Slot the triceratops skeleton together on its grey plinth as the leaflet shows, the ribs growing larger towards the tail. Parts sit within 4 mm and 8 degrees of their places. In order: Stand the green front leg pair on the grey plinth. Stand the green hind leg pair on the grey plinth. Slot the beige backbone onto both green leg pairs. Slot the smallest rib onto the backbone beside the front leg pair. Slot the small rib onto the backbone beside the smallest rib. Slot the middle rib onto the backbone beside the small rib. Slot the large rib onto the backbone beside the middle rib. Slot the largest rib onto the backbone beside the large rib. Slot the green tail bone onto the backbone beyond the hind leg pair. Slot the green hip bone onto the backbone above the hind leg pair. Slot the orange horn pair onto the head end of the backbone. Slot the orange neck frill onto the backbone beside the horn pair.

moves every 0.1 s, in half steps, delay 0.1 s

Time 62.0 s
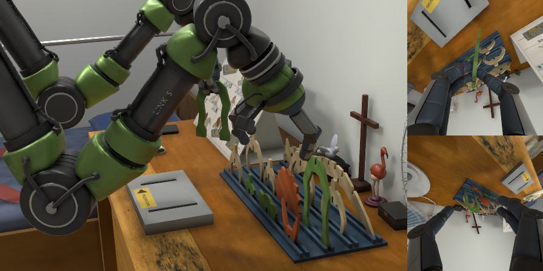C519 R523577464509586551415479549080t500451645i512548647m488548647e442587449 L501585585520597487544503590001t500509645i512491646m488491647e415585566

hold
hold
hold
hold
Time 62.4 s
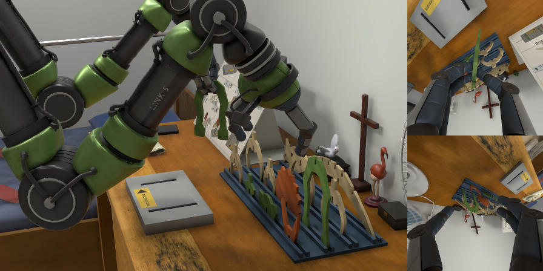C519 R521576466509586550415480549080t500451645i512548647m488548647e442587450 L499585588520597486543504590001t500509645i512491646m488491647e415585566

hold
hold
hold
hold
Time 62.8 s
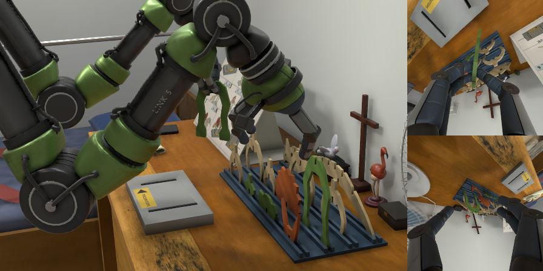C519 R522577464509586551415480549080t500451645i512548647m488548647e442587449 L501585586520597487544504590001t500509645i512491646m488491647e416585566

hold
hold
L489506501501492497500
L479514503500482496500
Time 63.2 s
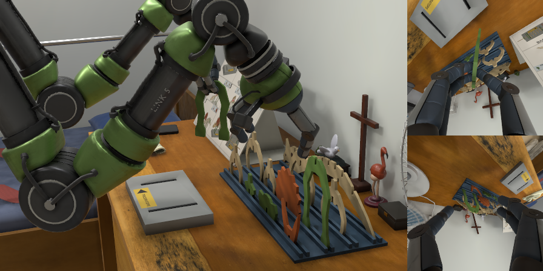C519 R522577465509586551415480549080t500451645i512548647m488548647e442587449 L500585587520597486544504590001t500509645i512491646m488491647e416585566

L457530503499468494500
L436542502499456494500
L411554496497446495500
L394562491496438495500
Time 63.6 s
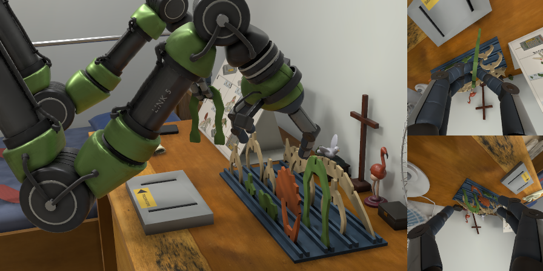C519 R522577465509586551415480549080t500451645i512548647m488548647e442587449 L495589587525596490529503596001t500509645i512491646m488491647e408588564

L383564488495438498500
L387560486496442500500
L401554488496454502500
L422548491498464501500
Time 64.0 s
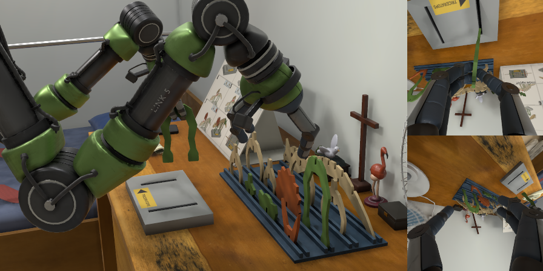C519 R522577465509586551415480549080t500451645i512548647m488548647e442587449 L477600585529596497494505600001t500509645i512491646m488491647e390593560

L444542494498476501500
L464536495498484501500
L479524499i500510496
hold
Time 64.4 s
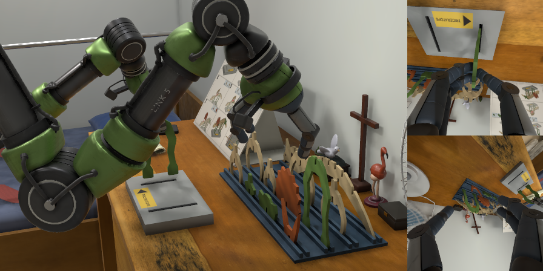C519 R522577465509586551415480549080t500451645i512548647m488548647e442587449 L466608584529596501477506597001t500509645i512491646m488491647e378594558

L496504500
hold
hold
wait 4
L500500500
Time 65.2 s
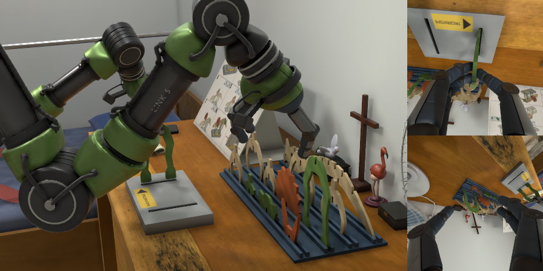C519 R522577465509586551415480549080t500451645i512548647m488548647e442587450 L465609584529596501476507597001t500509645i512491647m488491647e376594558

hold
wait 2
L496500502
L496502502502502499500
L496504502
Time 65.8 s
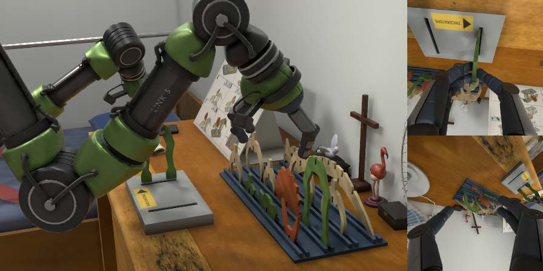C519 R522577465509586551415480549080t500451645i512548647m488548647e442587450 L465609584529596501476507597001t500509645i512491647m488491647e377594558

L496506502
L496508502500500500500
L498512501
L498514501
